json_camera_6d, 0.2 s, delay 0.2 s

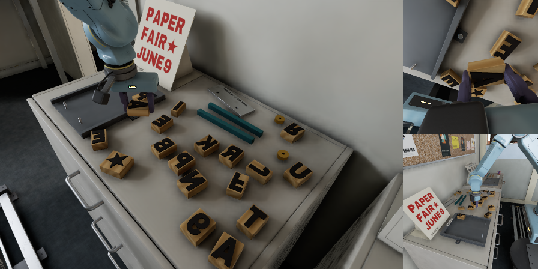R -180 -69 607, -1 75 66, 100 2 0, 49. Base. Camera 434, 2 -74 -67
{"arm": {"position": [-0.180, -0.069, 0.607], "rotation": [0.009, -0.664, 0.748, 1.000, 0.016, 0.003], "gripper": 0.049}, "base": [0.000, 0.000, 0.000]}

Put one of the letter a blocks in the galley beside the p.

{"arm": {"position": [-0.217, -0.130, 0.698], "rotation": [-0.626, -0.528, 0.574, 0.780, -0.410, 0.473], "gripper": 0.040}, "base": [0.000, 0.000, 0.000]}
